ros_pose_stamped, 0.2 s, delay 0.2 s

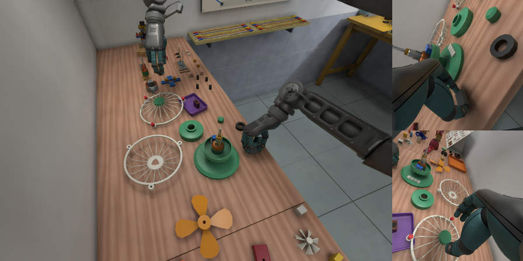R 480 -338 199, 0 0 -100, 43 90 0, 54, tips 15 12 125, 24 82 125, 6 81 125, -10 40 66. L 258 19 19, 10 38 -92, -97 26 0, 15, tips 15 -25 124, 15 -68 125, 7 -43 71, -10 -40 62. Base. Camera 568 296 560, -21 -61 -76, -94 34 -1
right_pose: {position: {x: 0.4802, y: -0.3383, z: 0.1991}, orientation: {x: -0.222, y: -0.975, z: -0.002, w: 0.002}}
right_gripper: {position: 0.0541}
right_thumb: {thumb_x: 0.0148, thumb_y: 0.0124, thumb_z: 0.1247}
right_index: {index_x: 0.0237, index_y: 0.0815, index_z: 0.1250}
right_middle: {middle_x: 0.0059, middle_y: 0.0813, middle_z: 0.1253}
right_ring: {ring_x: -0.0098, ring_y: 0.0405, ring_z: 0.0661}
left_pose: {position: {x: 0.2583, y: 0.0186, z: 0.0192}, orientation: {x: -0.597, y: 0.777, z: 0.122, w: 0.158}}
left_gripper: {position: 0.0154}
left_thumb: {thumb_x: 0.0152, thumb_y: -0.0252, thumb_z: 0.1238}
left_index: {index_x: 0.0147, index_y: -0.0678, index_z: 0.1252}
left_middle: {middle_x: 0.0068, middle_y: -0.0434, middle_z: 0.0710}
left_ring: {ring_x: -0.0098, ring_y: -0.0403, ring_z: 0.0624}
base: {forward: 0.0000, left: 0.0000, turn_left: 0.000}

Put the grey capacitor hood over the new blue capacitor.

right_thumb: {thumb_x: 0.0145, thumb_y: 0.0122, thumb_z: 0.1248}
right_index: {index_x: 0.0237, index_y: 0.0816, index_z: 0.1250}
right_middle: {middle_x: 0.0059, middle_y: 0.0812, middle_z: 0.1253}
right_ring: {ring_x: -0.0098, ring_y: 0.0399, ring_z: 0.0655}
left_pose: {position: {x: 0.2765, y: 0.0110, z: 0.0739}, orientation: {x: -0.597, y: 0.777, z: 0.122, w: 0.158}}
left_gripper: {position: 0.0004}
left_thumb: {thumb_x: 0.0168, thumb_y: -0.0429, thumb_z: 0.1195}
left_index: {index_x: 0.0175, index_y: -0.0499, index_z: 0.1203}
left_middle: {middle_x: 0.0068, middle_y: -0.0434, middle_z: 0.0669}
left_ring: {ring_x: -0.0098, ring_y: -0.0408, ring_z: 0.0584}
base: {forward: -0.0001, left: 0.0000, turn_left: 0.000}
